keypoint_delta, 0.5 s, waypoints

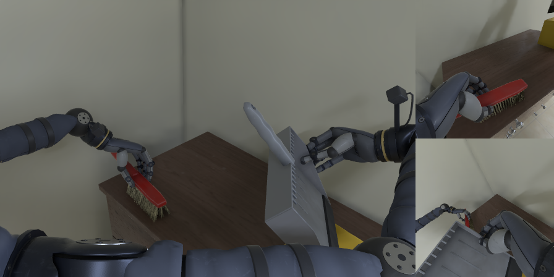R 206 424 619, -88 45 -14, -8 15 98, 0, tips 15 39 124, 22 52 125, 3 52 126, -13 51 122, -28 50 110. L -170 636 806, 28 89 -36, -83 4 -56, 30, tips 14 -23 125, 22 -68 125, 5 -67 125, -12 -66 122, -28 -65 109. Camera 694, 1 53 85, 100 -2 0

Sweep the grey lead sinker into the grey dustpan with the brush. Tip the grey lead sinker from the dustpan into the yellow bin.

R501499500500498499500499499t504537479i497481490m501489494r501494497l500501500 L500500500512500507488501491t502458482i498522492m500513495r501506498l500503500
